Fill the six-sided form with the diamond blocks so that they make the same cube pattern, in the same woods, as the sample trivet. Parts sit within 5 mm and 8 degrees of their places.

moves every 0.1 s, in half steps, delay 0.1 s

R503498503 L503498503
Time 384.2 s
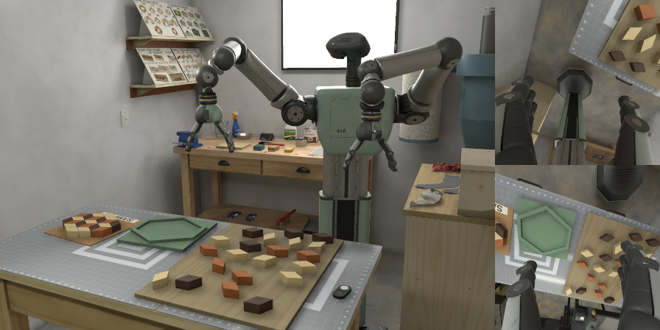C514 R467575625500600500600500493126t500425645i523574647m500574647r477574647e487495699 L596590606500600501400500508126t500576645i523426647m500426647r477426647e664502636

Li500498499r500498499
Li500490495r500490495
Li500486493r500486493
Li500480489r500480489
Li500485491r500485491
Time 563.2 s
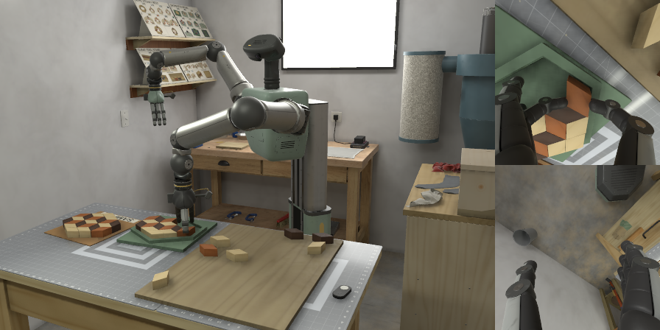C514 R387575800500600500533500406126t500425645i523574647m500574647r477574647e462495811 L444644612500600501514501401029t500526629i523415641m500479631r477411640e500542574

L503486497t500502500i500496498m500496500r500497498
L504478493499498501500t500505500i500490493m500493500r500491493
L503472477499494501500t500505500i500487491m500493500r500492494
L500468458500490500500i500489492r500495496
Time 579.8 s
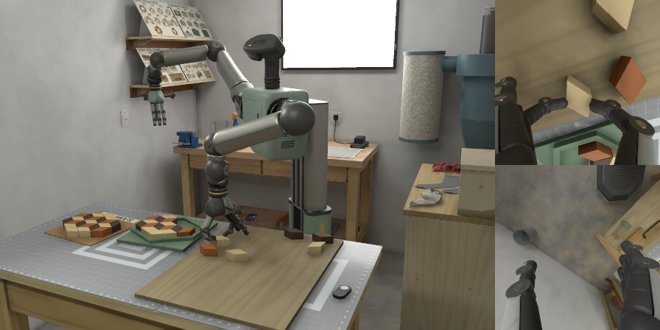C514 R387575800500600500533500406126t500425645i523574647m500574647r477574647e462495811 L474646594500600500423500436030t500526629i523408638m500479631r477408638e535545564

L501462501i500505503m500505498r500504503
L497454506
L489454514
L471462527i500502501r500500499
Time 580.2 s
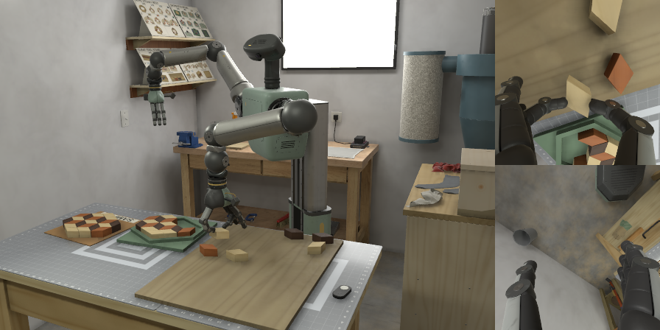C514 R387575800500600500533500406126t500425645i523574647m500574647r477574647e462495811 L473638595500600500423500436029t500525629i523414641m500478631r477411640e536543565

L452474543
L434484559499502499500r500500499
L423490570r500503502
L421500574501502501500
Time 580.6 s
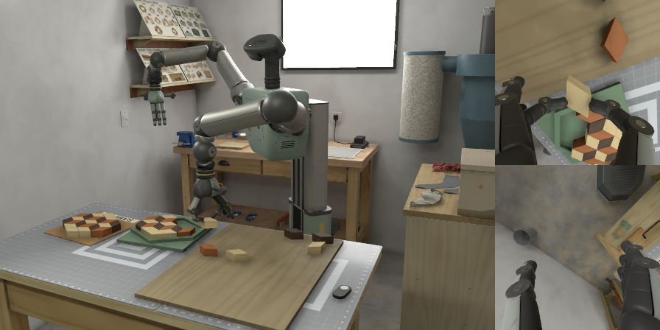C514 R387575800500600501533501406126t500425645i523574647m500574647r477574647e462495811 L461633605500600499422500437029t500525629i523415642m500479631r477412640e522537567

L427508569e399486543
L443510556
L457512541
L475510526500502500500
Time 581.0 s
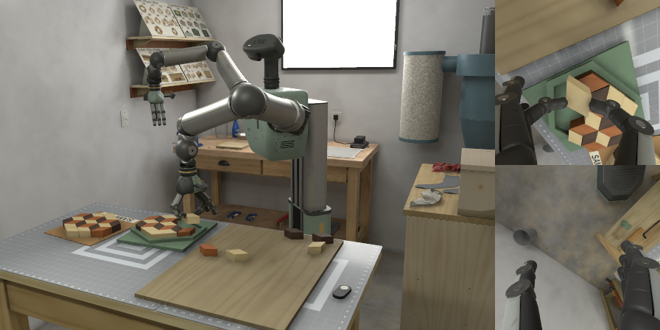C514 R386575800500600500533500406126t500425645i523574647m500574647r477574647e462495811 L447635619500600500422500438029t500525629i523415642m500479631r477415642e501533576

L486508514
L496504504
hold
L504498499501500501500
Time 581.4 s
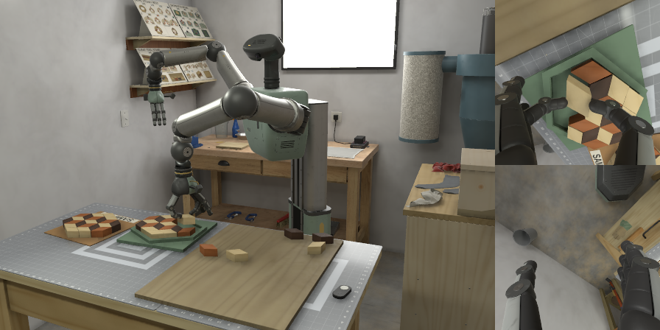C514 R387575800500600500533500406126t500425645i523574647m500574647r477574647e462495811 L443636621501600499421500438029t500525629i523415642m500479631r477415642e495534579

hold
hold
L501500499
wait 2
L503498500
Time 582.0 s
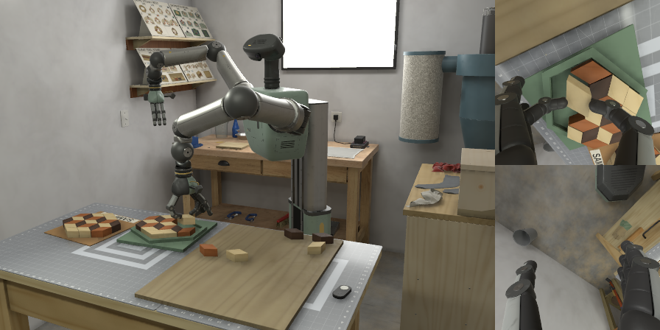C514 R387575800500600500533500406126t500425645i523574647m500574647r477574647e462495811 L443636621500600500421500438029t500525629i523415642m500478631r477415642e495534579

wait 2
L503504500
L503510500501498499500
L503516500
L503516500
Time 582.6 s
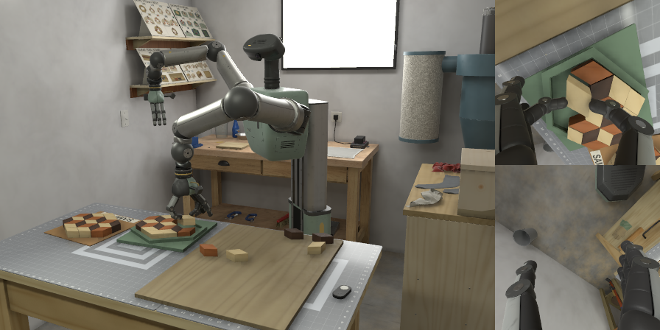C514 R387575800500600500533500406126t500425645i523574647m500574647r477574647e462495811 L443637622501600500422501438029t500525629i523415642m500478631r477415642e495535579

L503514497
L501514496
L501514496
L501514499
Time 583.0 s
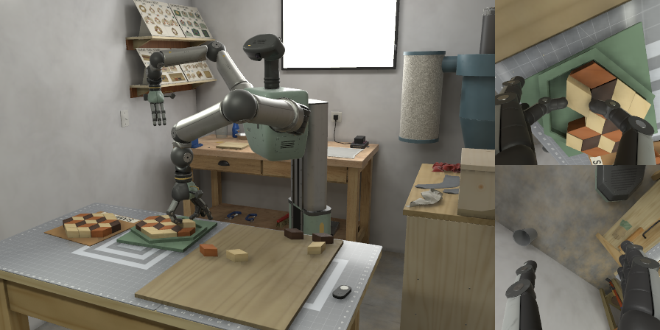C514 R387575800500600500533500406126t500425645i523574647m500574647r477574647e462495811 L443641621501600501422501437029t500525629i523415642m500478631r477415642e494537579

L503512500
L504508499
L503504497
hold
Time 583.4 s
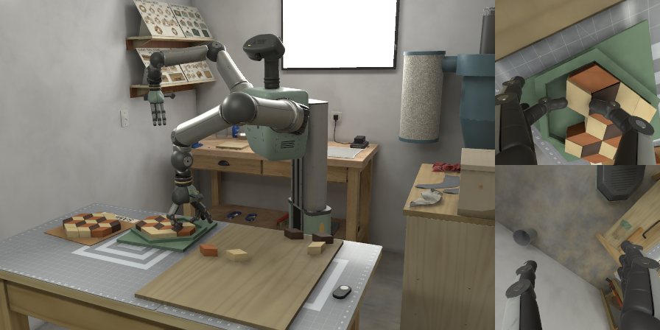C514 R387575800500600500533500406126t500425645i523574647m500574647r477574647e462495811 L443644621501600501422501437029t500525629i523415642m500478631r477415642e494539578

hold
hold
Lt500498500m500503499
L501498499t500499500m500501500
Lt500501500m500499500
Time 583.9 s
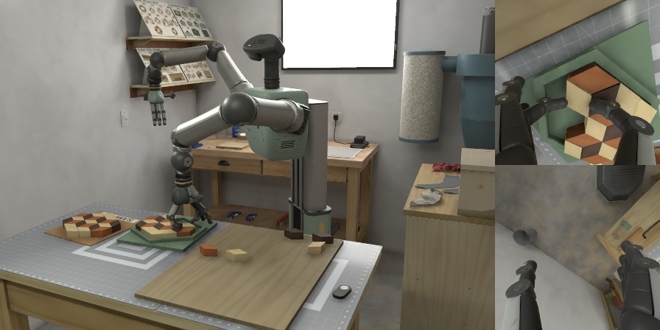C514 R387575800500600500533500406126t500425645i523574647m500574647r477574647e462495811 L443644621501600501422501437029t500525629i523415642m500479631r477415642e494539578

L501492499
L503468500t500502500m500498500
L504448501t500504500i500492495m500495500r500492495e509472503
L504462501t500506500i500488492m500493500r500488492e506478503
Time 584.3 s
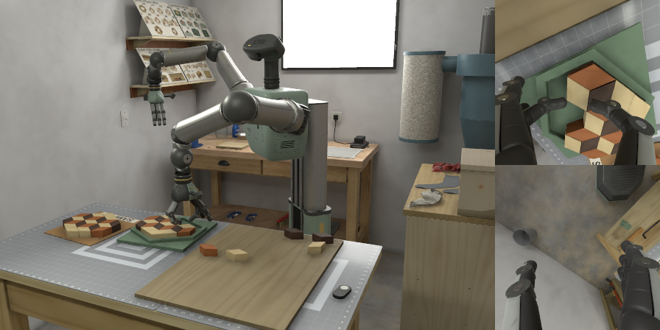C514 R386575800500600500533500406126t500425645i523574647m500574647r477574647e462495811 L443640621501600501422501438032t500527629i523415642m500477631r477415642e494538578

L506486500t500504500i500486491r500488491e499490504
Li500490493r500490492
L501500499i500493495r500493494
Lr500495496
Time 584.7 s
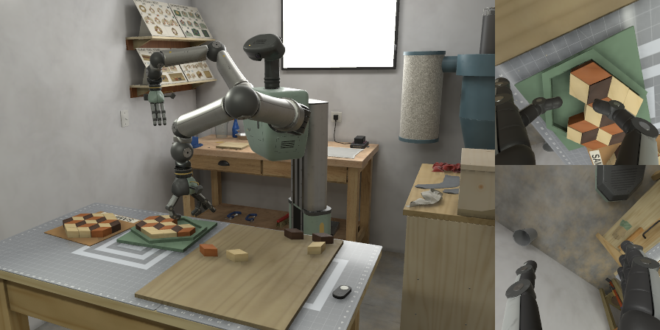C514 R387575800500600500533500406126t500425645i523574647m500574647r477574647e462495811 L444637621501600501422501438042t500531629i523400632m500471631r477401632e496534578

hold
Li500498498 B500499503
B498497512
B496494525
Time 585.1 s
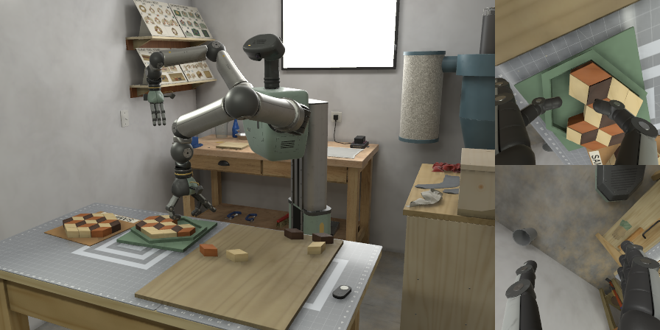C514 R386575800500600500534500406126t500425645i523574647m500574647r477574647e462495811 L444637620501600501422501437043t500531629i523399631m500471631r477398629e496534578

B494491538
B492488549
B491485559
B490483567
